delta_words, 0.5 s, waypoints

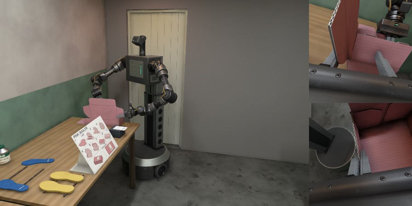R -388 768 2130, 63 77 -9, -17 2 -98, 3. L -310 706 1995, -95 26 16, 16 -1 99, 72. Base. Camera 816, 0 28 96, 100 -1 0

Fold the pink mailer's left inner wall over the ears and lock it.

R down 1 near 3 cw 1 tipleft 1 close 3 L left 13 down 25 away 8 ccw 7 open 15 B500500500
